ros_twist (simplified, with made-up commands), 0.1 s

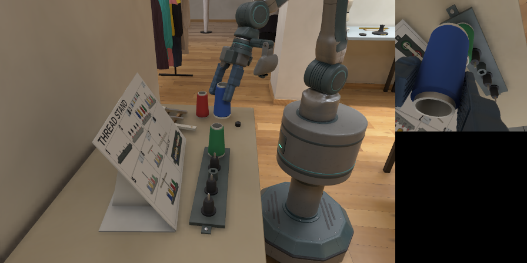R 413 350 211, 25 35 -90, -74 67 6, 48. Base. Camera 378 1143 558, 14 -85 -51, -99 -15 -2

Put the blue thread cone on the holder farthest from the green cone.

twist: {linear: {x: 0.008, y: 0.223, z: 0.009}, angular: {x: 0.02, y: 0.03, z: 0.17}}
gripper: {position: 0.038}
cmd_vel: {linear: {x: 0.000, y: 0.000}, angular: {z: 0.00}}
